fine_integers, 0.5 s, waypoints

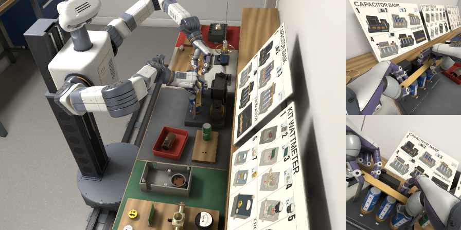R 529 -7 137, 43 20 -88, 90 3 44, 36, tips 15 21 124, 24 72 125, 7 72 125, -10 40 66, -21 39 60. L 526 110 148, -11 -55 -83, -92 36 -12, 18, tips 15 -26 125, 24 -61 127, 5 -56 124, -10 -43 56, -22 -42 51. Base. Camera 673 -1024 986, -18 70 -69, 98 19 -7
52947,-744,13675,19522,21192,6732,3556,1485,2126,12408,2388,7166,12489,669,7198,12520,-974,3988,6568,-2147,3941,5973,52627,11023,14758,14565,-22279,5879,1772,1550,-2612,12511,2400,-6142,12669,546,-5626,12414,-977,-4285,5617,-2167,-4151,5098,0,0,0

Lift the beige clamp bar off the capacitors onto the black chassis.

52947,-744,13875,19542,21189,6684,1995,1496,2850,12410,2389,6491,12492,667,6173,12523,-977,3978,6563,-2117,3908,5928,52448,11018,14640,14454,-22376,5796,183,1139,-4303,12012,2212,-4847,12269,596,-5376,12264,-987,-4309,5607,-2096,-4070,5164,0,32,-2
